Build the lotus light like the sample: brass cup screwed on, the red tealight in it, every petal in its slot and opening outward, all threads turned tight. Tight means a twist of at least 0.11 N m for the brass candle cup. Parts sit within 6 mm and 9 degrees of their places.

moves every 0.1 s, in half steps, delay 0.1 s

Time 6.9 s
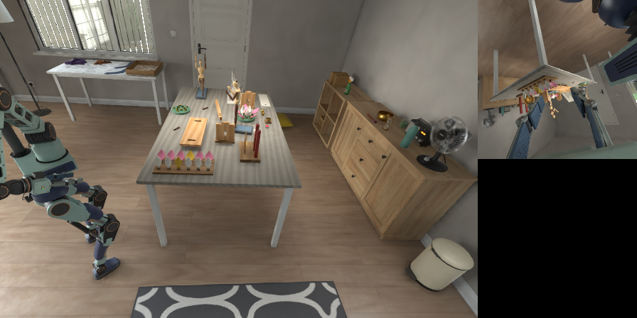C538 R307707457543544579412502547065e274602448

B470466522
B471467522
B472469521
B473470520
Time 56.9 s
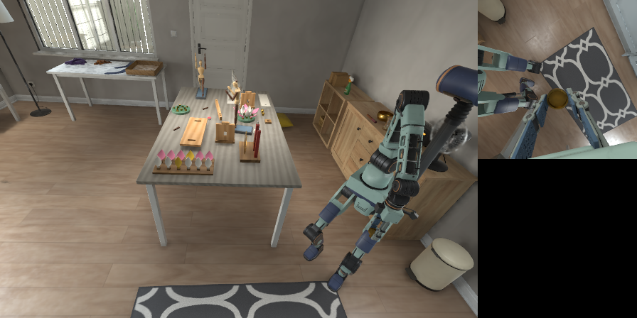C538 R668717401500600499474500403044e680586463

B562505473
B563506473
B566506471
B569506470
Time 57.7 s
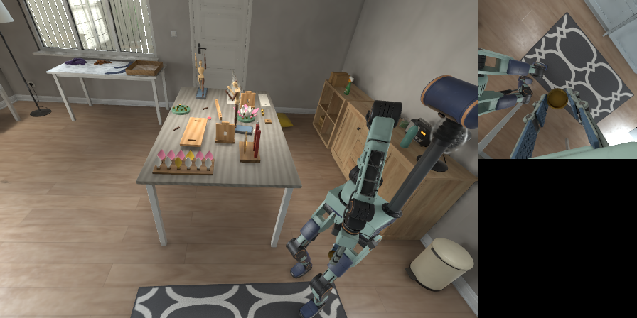C538 R609717370500600499457500410044e633586429

B574506468
B573507468
B575507468
B574507468
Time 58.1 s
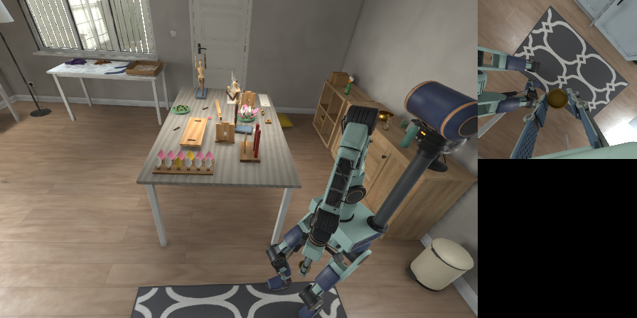C538 R575717358500600499449499414044e604586415

B575507467
B575507468
B576506468
B575506468
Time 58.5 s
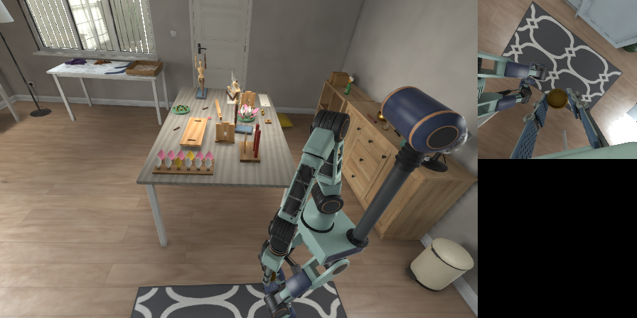C538 R539717349500600499440500420044e574586402

B573507468
B573507468
B572506469
B572506469
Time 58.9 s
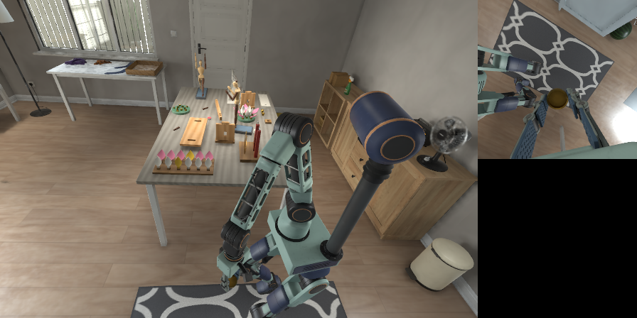C538 R503717343500600499433500426044e542585393

B570506470
B568507470
B568507470
B565506472
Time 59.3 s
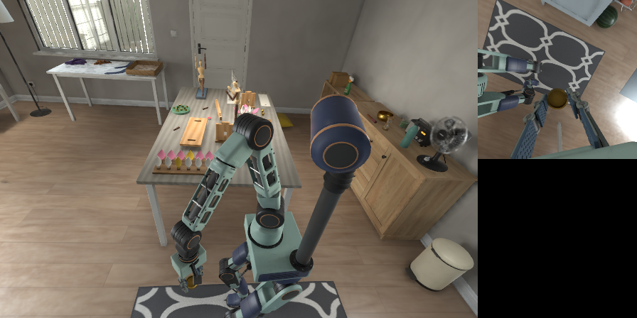C538 R468717342500600499426499433044e512585387

B563506473
B563506473
B561506474
B558505475
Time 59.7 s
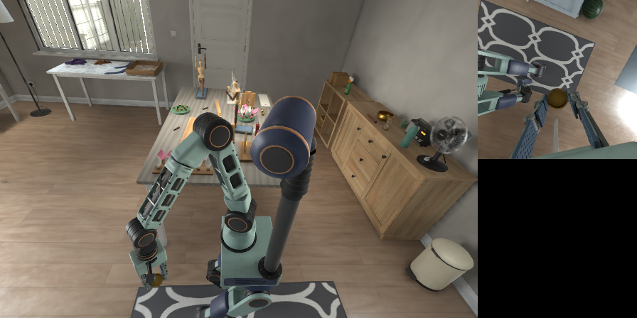C538 R436717343500600499420499439044e484585385

B556505476
B553505477
B550505478
B548505479
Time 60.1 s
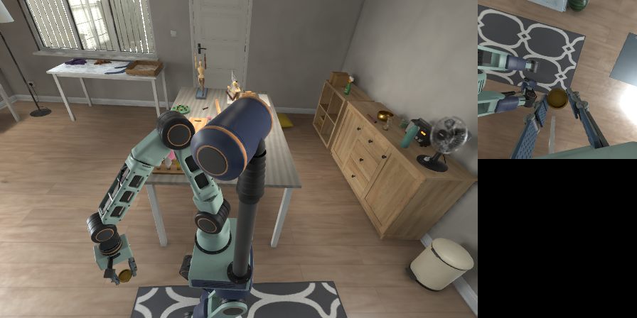C538 R408717346500600499416500445044e459586384

B545505480
B543504481
B540504483
B536504485
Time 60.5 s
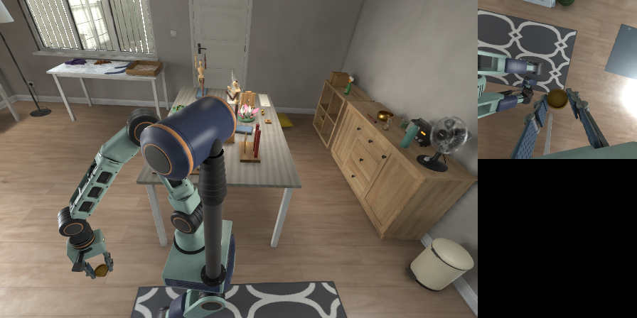C538 R386717351500600499413500451044e439586386

B533504486
B530503487
B527503488
B524503489
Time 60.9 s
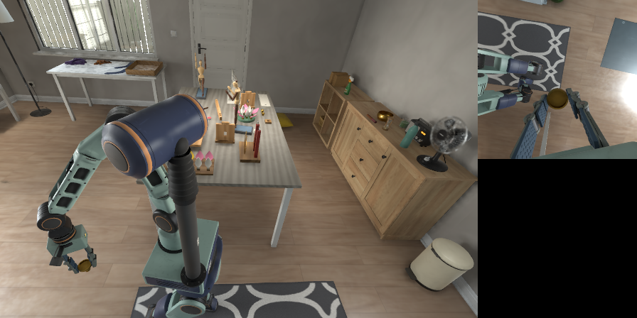C538 R369717355500600499411500455044e424586387

B520502491
B517502493
B513501495
B510501496
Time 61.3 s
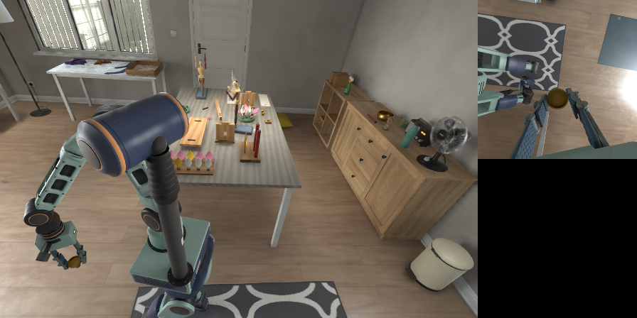C538 R359717358500600499410500457044e415586388

B506501497
B503501498
hold
hold
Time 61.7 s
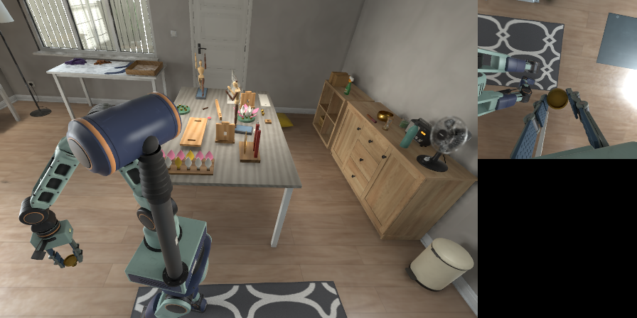C538 R356717359500600499409500458044e412586389

hold
B502500499
B505501497
B510502493
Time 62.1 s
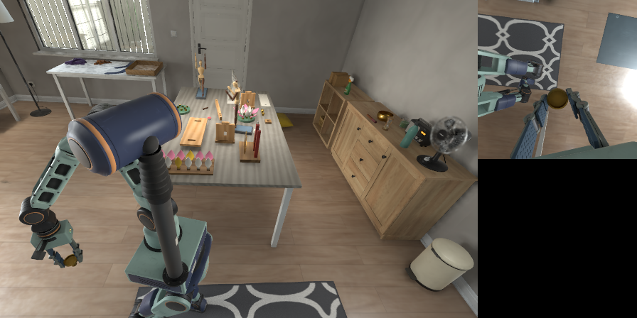C538 R356717359500600499409499458044e411586389

B514502490
B519503487
B523503485
B528504482
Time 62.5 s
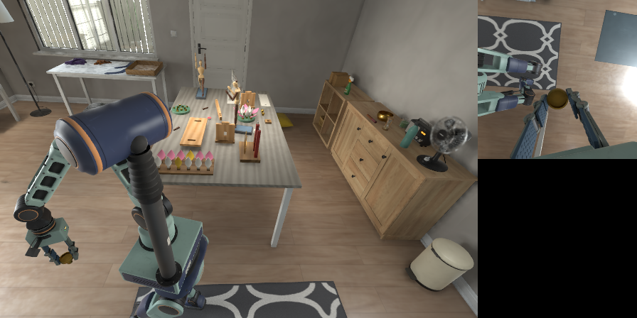C538 R349717361500600499408499461044e406585390

B532504478
B536505476
B539506473
B544506470
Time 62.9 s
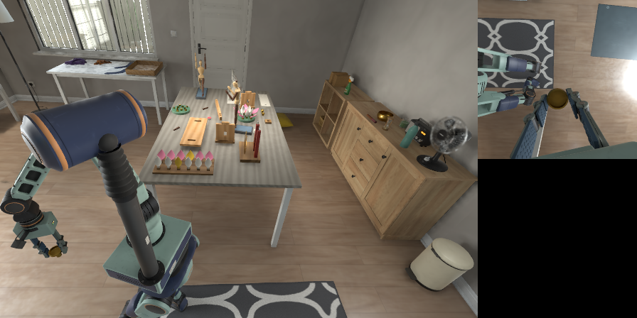C538 R334717368500600499406500467044e393586393

B547506469
B551506466
B553507464
B556507462
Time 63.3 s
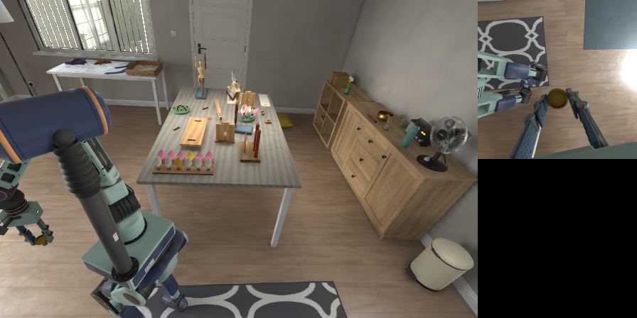C538 R313717381500600499403499476044e373585400

B559507460
B561507459
B564508457
B566508455
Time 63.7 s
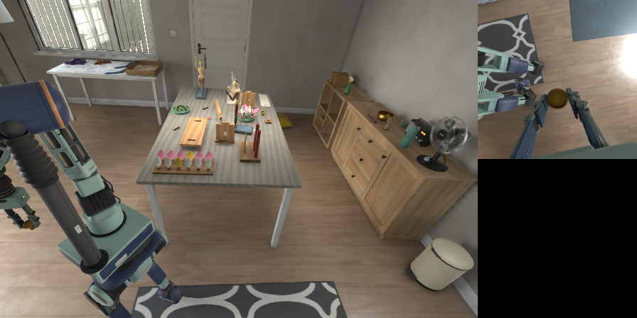C538 R288717399500600499401500488044e350586411

B568508454
B570508453
B572508452
B572508452
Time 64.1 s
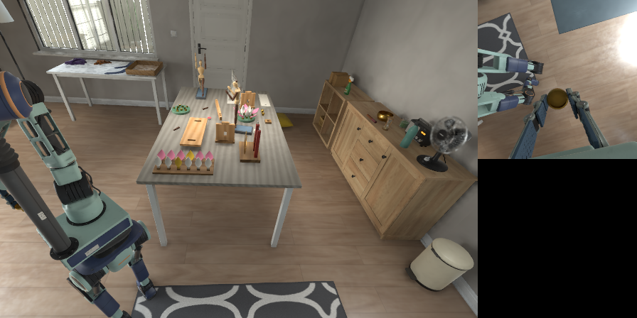C538 R261717424499600500400499503044e325585427

B572508451
B572508451
B574508450
B574509450
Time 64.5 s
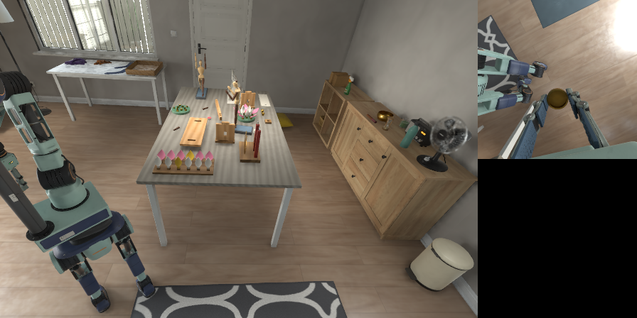C538 R238717455500600500402500518044e301586448

B573509451
B572508451
B572508451
B569508453
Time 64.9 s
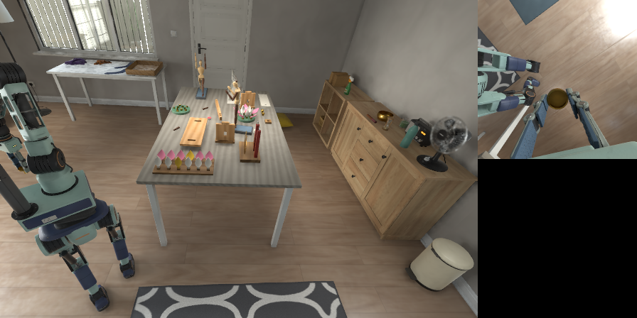C538 R219717489499600500405499533044e280585472

B567508455
B567508455
B565508456
B562507458
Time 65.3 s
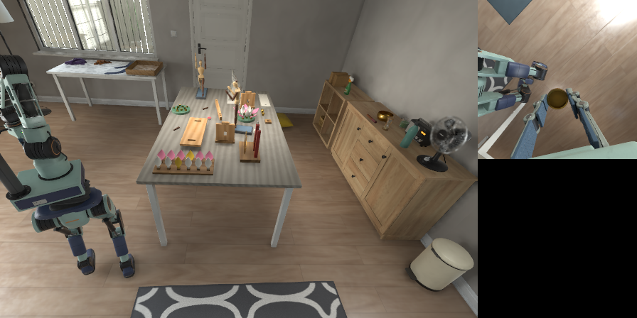C538 R206717523499600500411500546044e264585498

B559507460
B557507462
B555507463
B550507466
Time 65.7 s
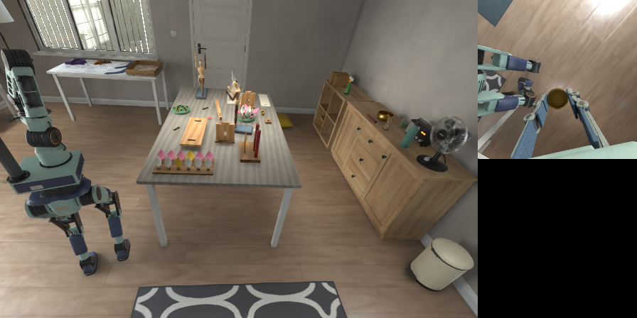C538 R199717554499600500418499557044e253586522

B547506468
B544506471
B540505473
B537505475
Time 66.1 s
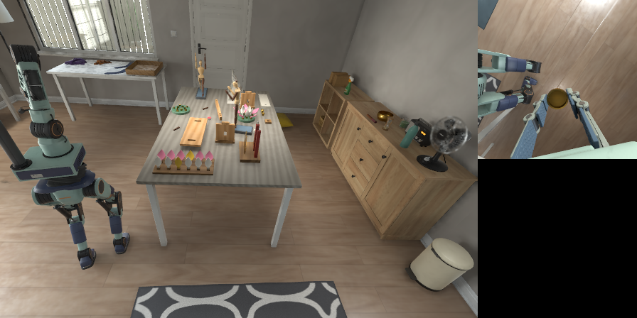C538 R196717580499600500424500564044e247586542

B531504479
B528504481
B523504484
B519503487
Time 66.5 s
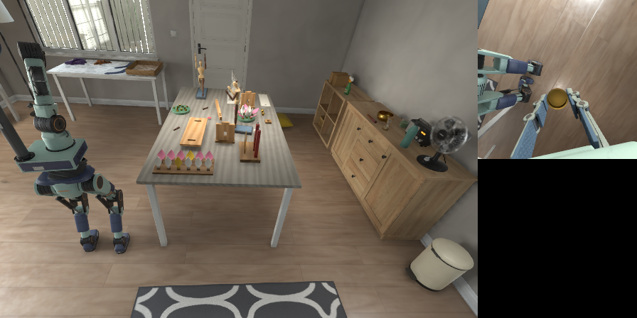C538 R196717597499600500428500570044e244586556

B515502490
B511502493
B506501496
B502500498
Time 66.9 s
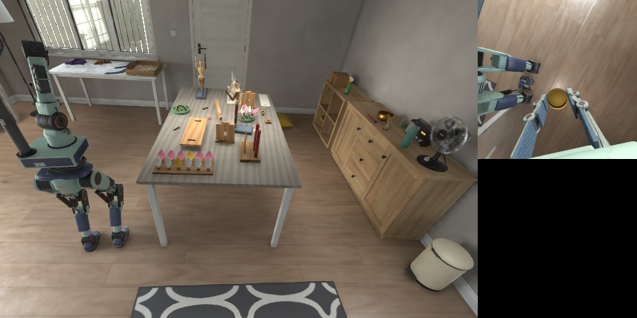C538 R196717606499600500430500572044e243586563

B502501495
B505503489
B510504483
B513505477
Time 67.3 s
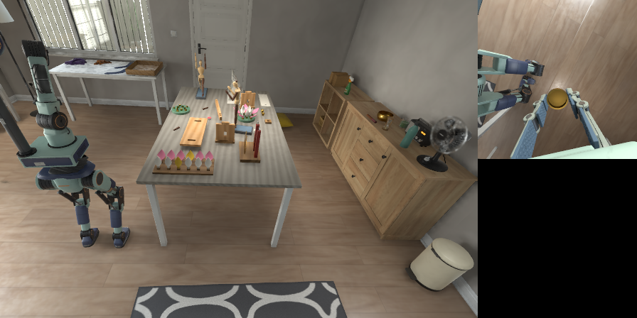C538 R196717608499600500432499573044e242585564

B517506470
B520507464
B523508458
B525509453
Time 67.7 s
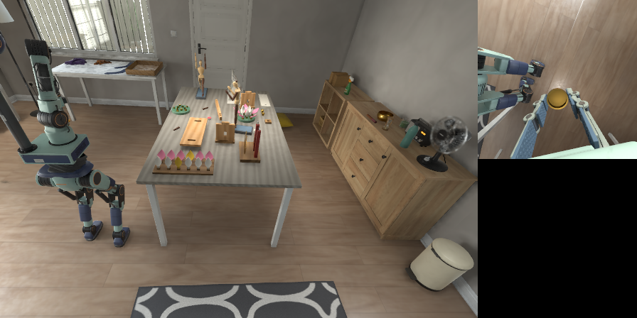C538 R200717619499600500439499579044e242585571

B528510448
B531511444
B534512439
B536512434
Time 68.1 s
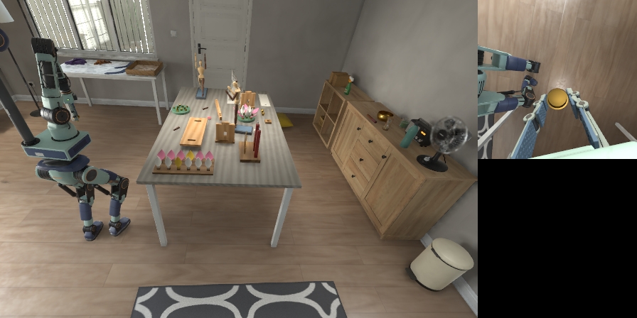C538 R209717637499600500452499588044e243586583

B538513430
B540513427
B541514425
B542514423
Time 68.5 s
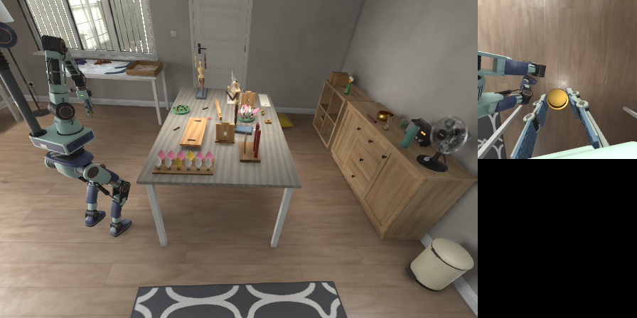C538 R225717658499600500472500596044e247586599

B543514421
B545514418
B546515417
B546515418
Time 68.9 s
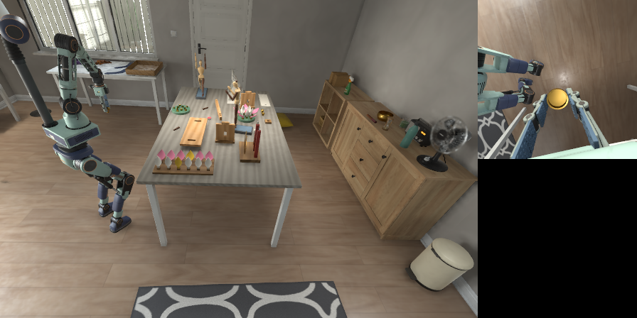C538 R248717678500600501496499600044e255585615

B546515416
B546514417
B545514418
B545515418
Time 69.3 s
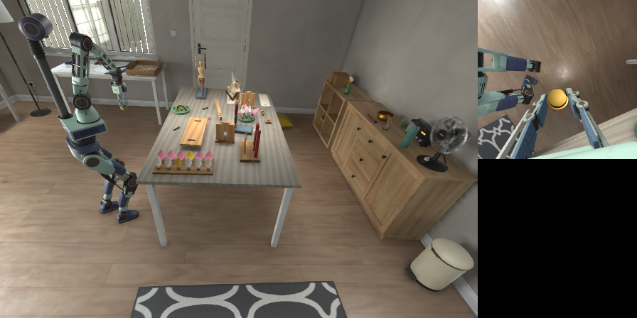C538 R277717692499600500521500598044e268586630

B543514421
B542514423
B540513426
B539513429
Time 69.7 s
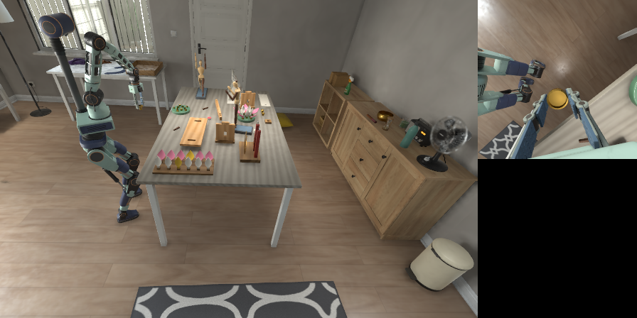C538 R308717698500600501544500590044e284586640

B536512435
B535512437
B531511443
B529511446
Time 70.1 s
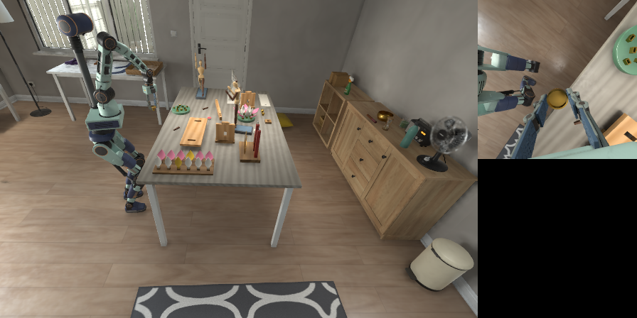C538 R334717698500600501562500579044e298586645

B526510452
B523508458
B520507462
B517506468
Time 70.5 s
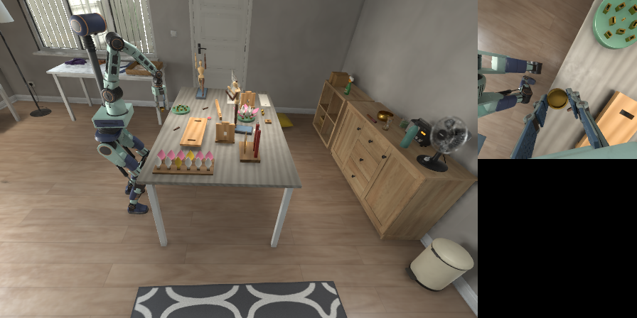C538 R353717694500600501573500568044e310586648

B514505475
B510504482
B506503487
B503502494
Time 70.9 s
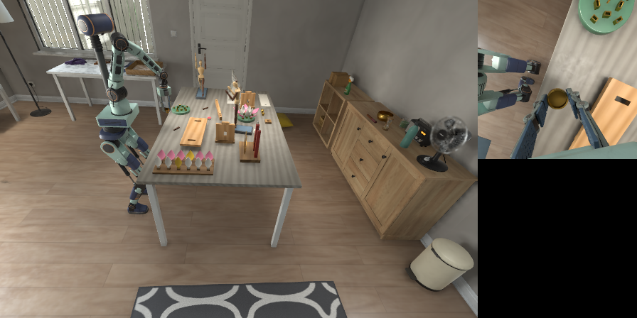C538 R363717690500600501578500562044e316586648

hold
hold
hold
hold
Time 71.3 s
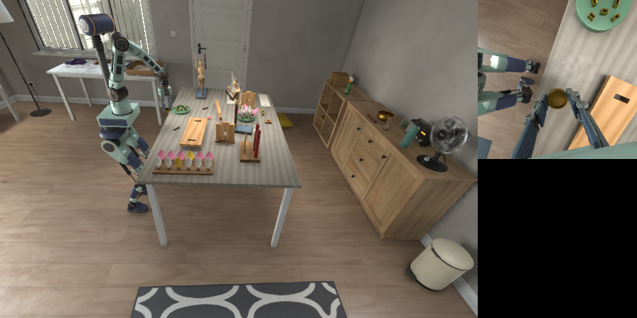C538 R364717690500600501579500561044e316586648

R500500502
R501500508500494500500
R503498521500484500500
R504498539500470500500
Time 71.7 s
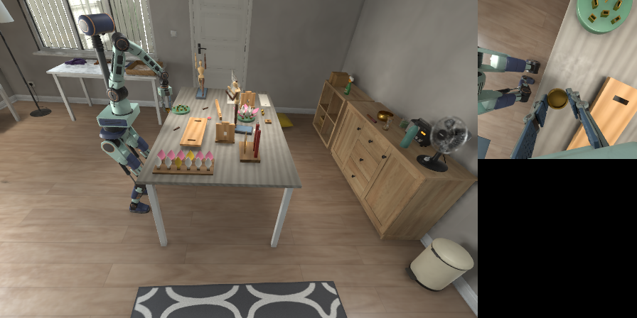C538 R364717691500600501577500564044e317586648

R507500558500456500500
R510500577500442500500
R512500595502428500500
R512500605502418500500
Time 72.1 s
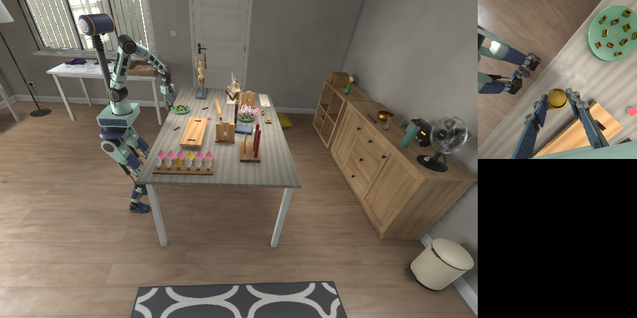C538 R366717706500600500547500588044e326589650

R513500613502412500500
R513500613502414498500
R512500615502412498500
R513500613500412498500
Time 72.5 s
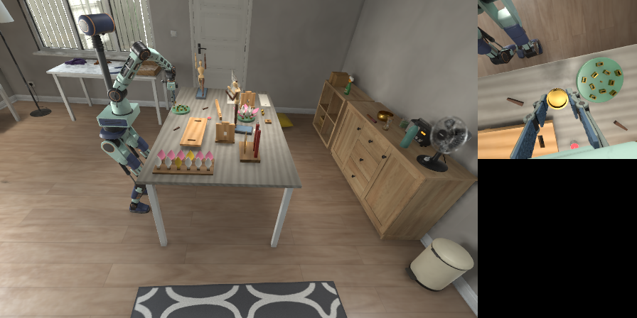C538 R368717731499600500483500599044e343600658

R512500615502412498500
R513506611502416500500
R512516603502420500500
R511542585502434498500
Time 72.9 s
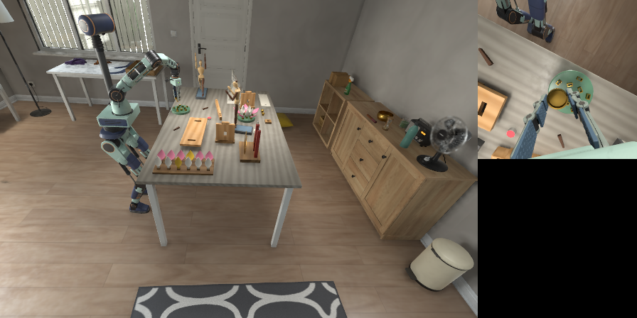C538 R371718755498600499426499567044e356615673

R507564562502452498500
R503570533502472498500
R502562512502490498500
R500538500
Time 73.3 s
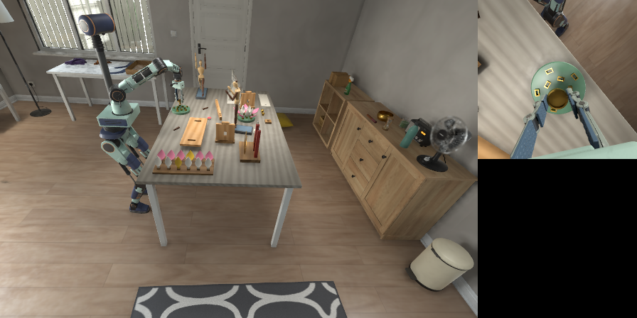C538 R372731767499600499409500541044e361630685

R500516498
R500510498
R500508498
hold
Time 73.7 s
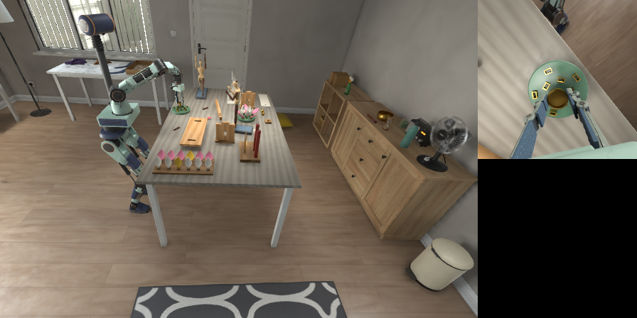C538 R372736767500600500409500541044e362632686

R500500500
R500500500
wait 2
R502504502
R501510506500500502500
R501512506
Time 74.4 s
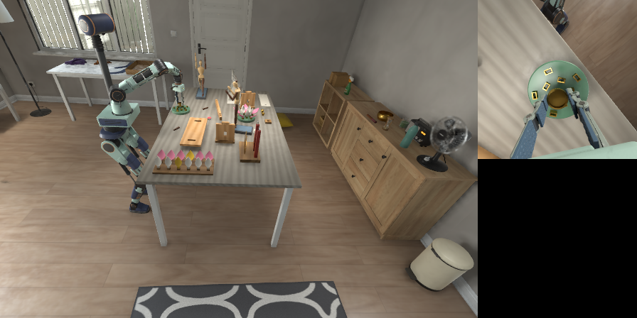C538 R372736767499600500409500541044e362633687

R501508506
R501506504
hold
hold
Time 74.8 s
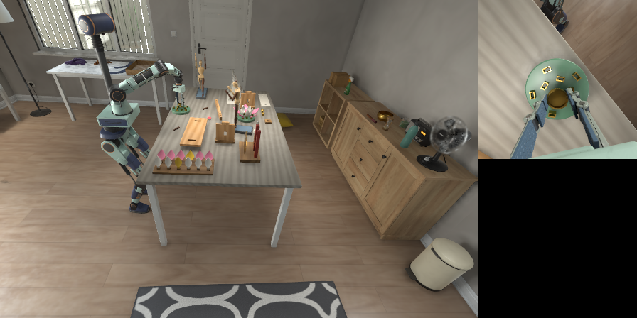C538 R373739768499600500409499541044e363635688

R500500500
hold
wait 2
R500506500
R500512502
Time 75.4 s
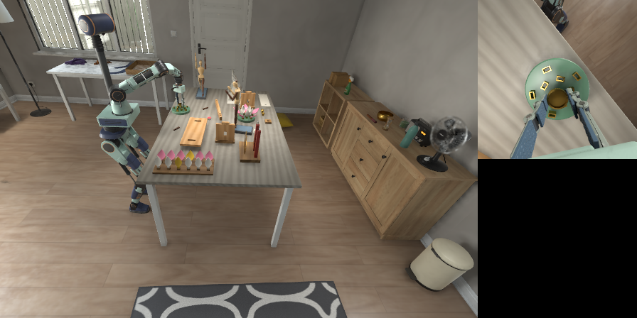C538 R373739769499600500409499541044e363635688

R500514502
R500512500
R500508500502500500500
R500504500
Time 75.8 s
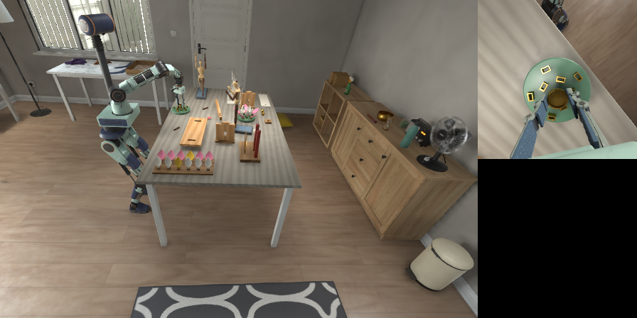C538 R373742769499600500409499541044e363637689

hold
hold
hold
R498504500500544500500
R498506500498588502500
